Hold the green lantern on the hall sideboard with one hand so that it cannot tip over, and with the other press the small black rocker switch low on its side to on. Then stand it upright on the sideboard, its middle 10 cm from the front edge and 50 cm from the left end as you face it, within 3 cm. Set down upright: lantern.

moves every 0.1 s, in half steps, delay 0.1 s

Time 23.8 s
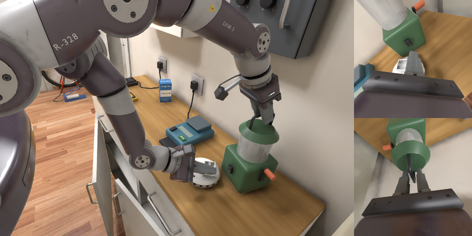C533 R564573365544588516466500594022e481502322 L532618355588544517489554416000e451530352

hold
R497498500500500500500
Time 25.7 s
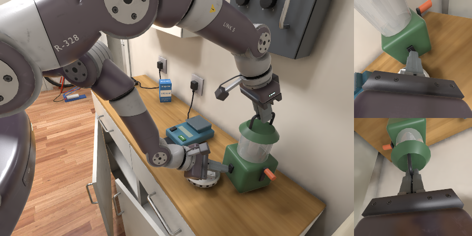C533 R564573366544588516466500594008e481502322 L541619359588544517489554416000e453536355

L437488481
L440486481
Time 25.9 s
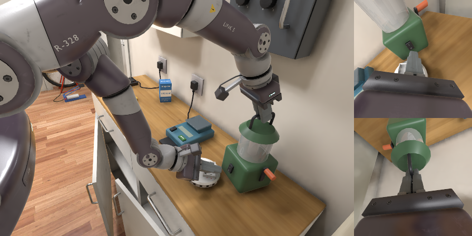C533 R564573366544588516466500594008e481502322 L535618357588544517489554416000e452532353

L453488488
L469492492
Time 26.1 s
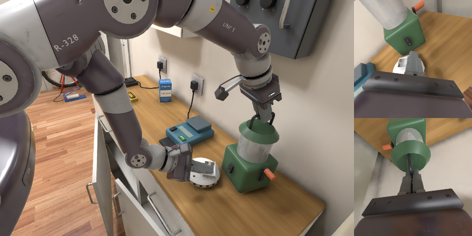C533 R564573366544588516466500594008e481502322 L529616355588544517489554416000e450528351

L484496496
L493498499
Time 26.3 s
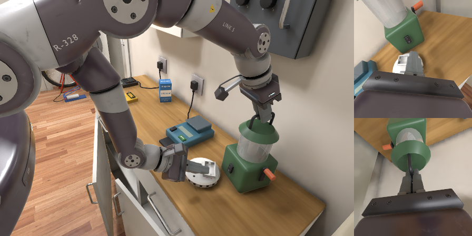C533 R564573366544588516466500594008e481502322 L526616354588544517489554416000e450526350

R497506500
hold
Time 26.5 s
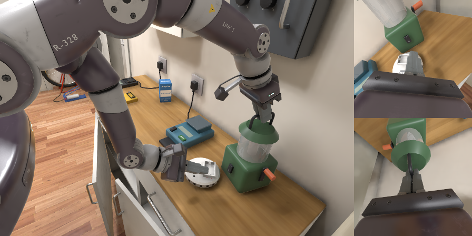C533 R564573366544588516466500594008e481502322 L526616354588544517489554416000e450526350

L499496501
L487490504
R497504500 L472482509500498500500
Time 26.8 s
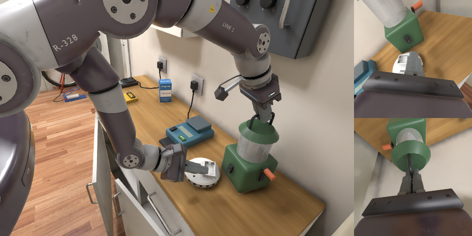C533 R564573366544588516466500594008e481503322 L526616354588544517489554416000e450526350

R497496500 L452476521500496500500
R496486501 L436470535500494500500
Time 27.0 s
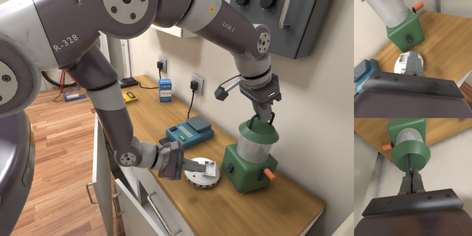C533 R564573366544588516466500594008e481502322 L522613355588544518490554416000e448521350

R494468506 L425466550500490500500
R489448512 L418466560499488501500
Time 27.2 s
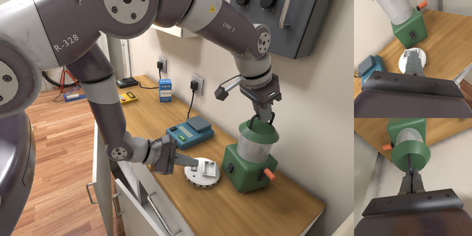C533 R564573366544588516466500594008e481502322 L516611358588544519491554416000e447519351

R482430524e494490503 L412466563500486503500e491456524
R474426539e476480510 L409468565501484504500
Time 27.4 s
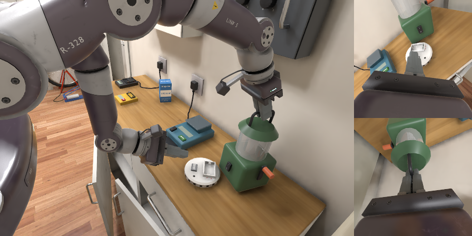C533 R563570366541590514466500594008e481502323 L508608365587545522494553416000e445513354

R453424552501496496500 L411470567502482504500
R439434561501492499500 L414470567500482503500
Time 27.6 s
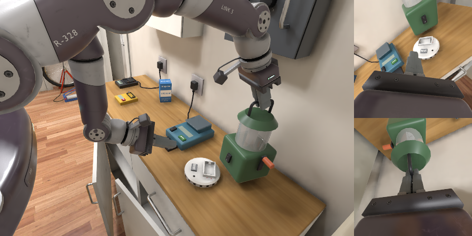C533 R561564370543589515466500594008e478500324 L499604371584546527498553415000e444508356

R428446567503488497500 L414470567499482504500
R421456568504486496500 L414470567500480506500
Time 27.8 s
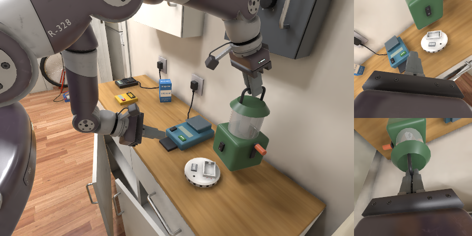C533 R555557377542589516464501593008e475498326 L490601378582548532502553415000e442504359

R414460564501484499500e476484510 L414470567500478506500e465466533
R409464560499484501500e461482521 L412470565500476506540e454464533
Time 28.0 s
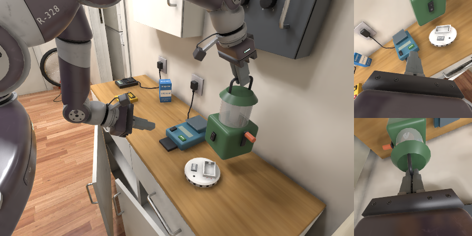C533 R547554384543588520459500591008e470494328 L481598385579550537506553415000e440500363

R406468560500484497500e456474516 L411470567500474506540e446462534
R406470560503482497500e456472514 L411468567500472506540e441460532
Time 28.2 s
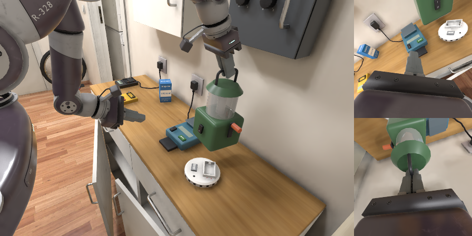C533 R538551391540589521454500589008e465492330 L472595393574551543512553416006e435496367

R401478554501480501500 L408470567499470507540e436460532
R403478551499480501500 L411470564497468506540
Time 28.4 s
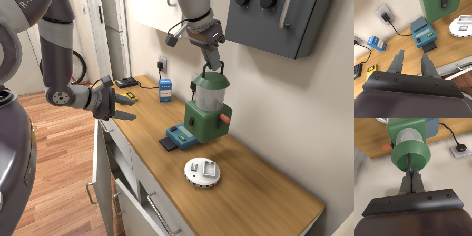C533 R526549399539589525446500584008e458488332 L460590402567553552521553418060e425490372

R406480554501480499500 L411468564497466506519
R403482554501480499500 L409468565499464507500
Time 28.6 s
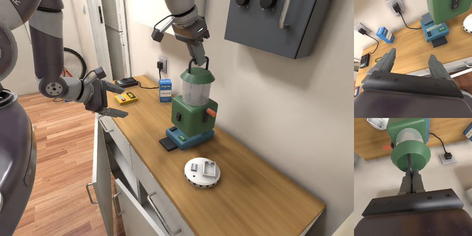C533 R518548404538589527442500581008e455488333 L453588407562555556527552419086e422488374

R403490551501480499500e478494509 L408470564499464507500e387464511
R403494551500480500500e467496523 L409470563497462506500
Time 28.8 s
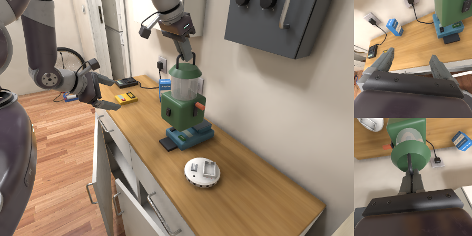C533 R508547410536588530436500577008e451487334 L444585414553557563536552423094e416483377

R402496553501482499500e468502528 L411470558496462504500e422470509
R408502556501482501500e471510530 L415470557496462504500e445472511
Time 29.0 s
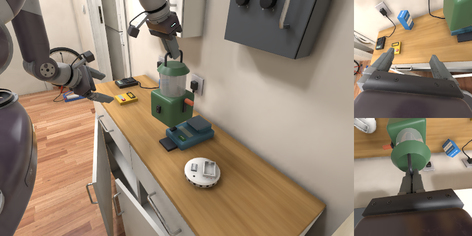C533 R495547418533588533429500571008e445486338 L432581422540559570547552429094e399477378

R413514556501484501500 L418472557497462503500
R418518557501484499500 L419472555499462504500
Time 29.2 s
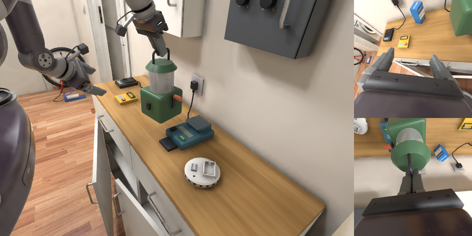C533 R487549423531588535426500567008e443487339 L425579427533560573554551433094e396476379

R422524555501486499500 L420472551499464504500
R427528550499488501500 L427474544499468501500
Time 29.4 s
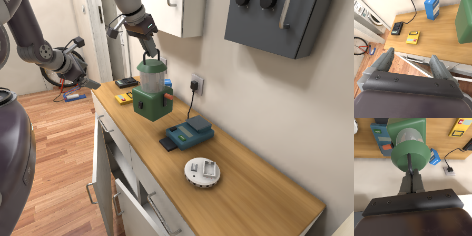C533 R479552430530588537422500562008e440490343 L417576434522561576562552440094e391473379

R440532542500490500500 L444478532499474501500
R454532536501492499500 L464484521501482501500
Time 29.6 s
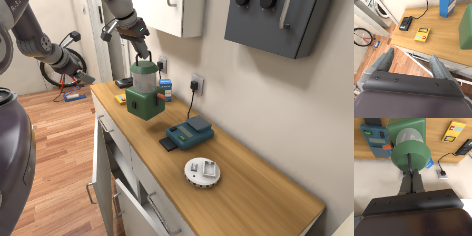C533 R471556436527589538419500559008e438494348 L409574439513562577568551447094e387471379

R469528526 L482492507
R479526516 L493496499
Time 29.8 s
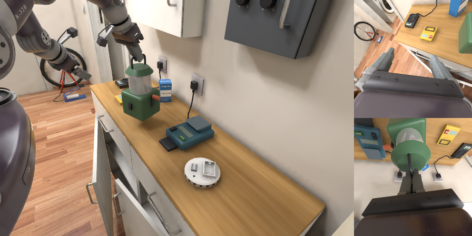C533 R465561442527588539417500556008e436498351 L405572442508562578571551452094e385471379

R489520509 L497496497500498500500
R493512502
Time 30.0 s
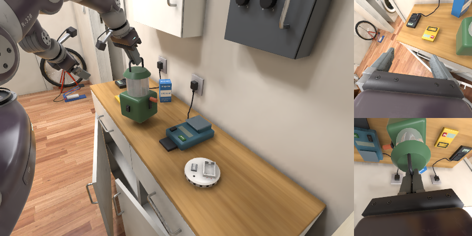C533 R463565444526589538417500556008e435502354 L405572442507562578571552453094e385471379

L499498496500500500500
hold
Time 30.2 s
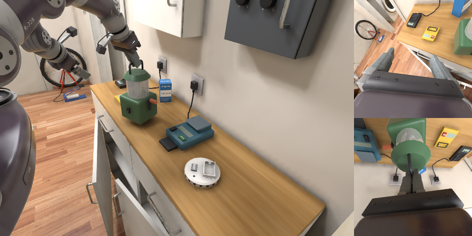C533 R463567445526588539417500556008e434504355 L405572442506562578572551453094e385471379

hold
R499490496504500499500
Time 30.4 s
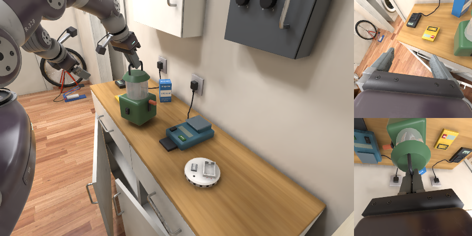C533 R462568445526589538417500556008e435504355 L405572442506562578572552453094e385471379

hold
hold
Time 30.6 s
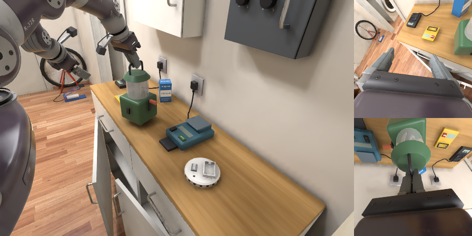C533 R463568445526588540417500556008e434503355 L405572442506562578572552453094e385471379

hold
hold
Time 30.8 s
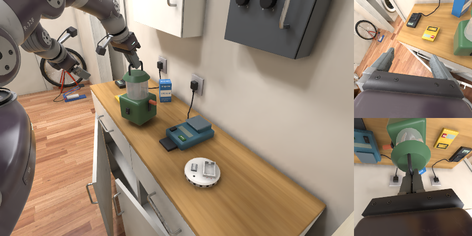C533 R462568445526588539417500556008e435504355 L405572442506562578572552453094e385471379

R500488494 L498496493
R500488489 L498496490
